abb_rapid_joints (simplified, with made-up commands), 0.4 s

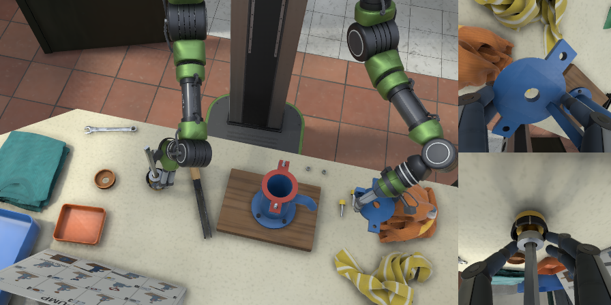R joints -13 19 51 -35 -102 -5, 534 -240 56, 26 -40 -88, 85 53 1, 42, tips 0 -34 145, 12 26 147, -12 25 147. L joints 31 15 76 52 -91 89, 552 370 160, 12 -17 -98, 48 -85 20, 66, tips 0 43 143, 12 -41 145, -12 -39 145. Torso joints 831. Camera 1038 64 1277, -45 -8 -89, -18 98 1
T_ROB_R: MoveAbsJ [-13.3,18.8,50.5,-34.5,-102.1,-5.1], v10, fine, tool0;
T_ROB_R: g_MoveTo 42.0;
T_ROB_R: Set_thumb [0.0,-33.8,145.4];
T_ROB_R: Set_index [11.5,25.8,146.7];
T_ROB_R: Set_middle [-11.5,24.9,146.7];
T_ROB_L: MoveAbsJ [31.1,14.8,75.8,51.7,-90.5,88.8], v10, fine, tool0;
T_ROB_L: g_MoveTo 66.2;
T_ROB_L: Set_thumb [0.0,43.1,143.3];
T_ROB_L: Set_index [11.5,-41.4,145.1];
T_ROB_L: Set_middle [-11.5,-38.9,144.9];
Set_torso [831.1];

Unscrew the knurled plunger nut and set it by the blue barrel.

T_ROB_R: MoveAbsJ [-13.6,14.9,56.5,-38.5,-99.2,-13.7], v60, fine, tool0;
T_ROB_R: g_MoveTo 17.7;
T_ROB_R: Set_thumb [0.0,-15.2,140.7];
T_ROB_R: Set_index [11.5,14.5,143.2];
T_ROB_R: Set_middle [-11.5,13.7,143.2];
T_ROB_L: MoveAbsJ [31.2,14.7,76.4,51.8,-90.8,89.0], v10, fine, tool0;
T_ROB_L: g_MoveTo 51.4;
T_ROB_L: Set_thumb [0.0,14.0,136.3];
T_ROB_L: Set_index [11.5,-20.6,142.7];
T_ROB_L: Set_middle [-11.5,-23.4,143.3];
